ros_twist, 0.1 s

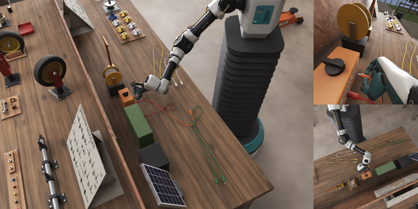R 277 -690 33, 24 -32 -92, -90 -42 -9, 1, tips 18 35 106, 19 57 108, 7 45 64, -10 43 57, -22 42 52. Base. Camera 1358 -391 1313, -62 -10 -78, -9 99 -5

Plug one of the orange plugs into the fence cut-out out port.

twist: {linear: {x: 0.016, y: -0.027, z: 0.003}, angular: {x: 0.00, y: 0.00, z: 0.00}}
gripper: {position: 0.000}
thumb: {thumb_x: 0.000, thumb_y: 0.000, thumb_z: 0.000}
index: {index_x: 0.000, index_y: 0.000, index_z: 0.000}
middle: {middle_x: 0.000, middle_y: 0.000, middle_z: 0.000}
ring: {ring_x: 0.000, ring_y: 0.000, ring_z: 0.000}
little: {little_x: 0.000, little_y: 0.000, little_z: 0.000}
cmd_vel: {linear: {x: 0.000, y: 0.000}, angular: {z: 0.00}}
